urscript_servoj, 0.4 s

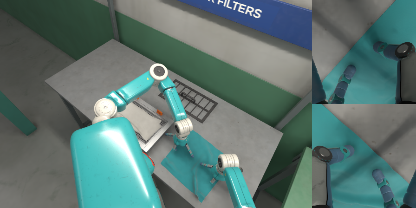R joints 80 37 -80 92 -96 80 48, 465 -106 18, 0 0 -100, -92 -40 0, 41, tips 0 -27 123, 96 0 108, 0 27 123, -93 0 111. L joints 88 44 -94 116 -95 69 114, 367 120 16, 0 0 -100, 91 41 0, 40, tips 0 26 123, 96 0 108, 0 -27 123, -94 0 111. Torso joints 433. Base. Camera 69 -265 1030, 23 56 -80, 93 -37 0
servoj([1.3906, 0.6379, -1.3900, 1.6063, -1.6716, 1.4022, 0.8396]) # right
rq_move(172) # right
set_thumb([0.000, -0.027, 0.123]) # right
set_index([0.096, 0.000, 0.108]) # right
set_middle([0.000, 0.027, 0.123]) # right
set_ring([-0.093, 0.000, 0.111]) # right
servoj([1.5385, 0.7664, -1.6362, 2.0255, -1.6552, 1.2089, 1.9919]) # left
rq_move(175) # left
set_thumb([0.000, 0.026, 0.123]) # left
set_index([0.096, 0.000, 0.108]) # left
set_middle([0.000, -0.027, 0.123]) # left
set_ring([-0.094, 0.000, 0.111]) # left
set_torso([0.433])
set_base([0.000, 0.000, 0.0000])

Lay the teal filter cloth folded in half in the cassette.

servoj([1.3760, 0.6302, -1.3994, 1.5956, -1.6848, 1.3883, 0.8352]) # right
rq_move(173) # right
set_index([0.095, 0.000, 0.109]) # right
set_middle([0.000, 0.028, 0.123]) # right
set_ring([-0.096, 0.000, 0.109]) # right
servoj([1.5378, 0.7488, -1.6629, 2.0118, -1.6724, 1.1930, 2.0007]) # left
rq_move(174) # left
set_thumb([0.000, 0.027, 0.124]) # left
set_index([0.097, 0.000, 0.109]) # left
set_ring([-0.096, 0.000, 0.108]) # left
set_torso([0.434])
set_base([0.000, 0.000, -0.0002])
